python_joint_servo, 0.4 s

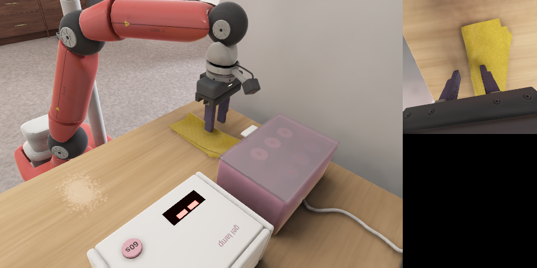R joints -40 14 -18 70 5 96 17, 481 208 785, 0 0 -100, 9 -100 0, 40. Torso joints 141. Camera 788 -204 1147, -51 60 -62, 73 68 7
arm.servo_j([-0.690, 0.250, -0.313, 1.225, 0.080, 1.672, 0.300])
arm.gripper.move(0.040)
torso.move(0.141)

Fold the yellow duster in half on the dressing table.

arm.servo_j([-0.674, 0.247, -0.310, 1.078, 0.078, 1.823, 0.298])
arm.gripper.move(0.062)
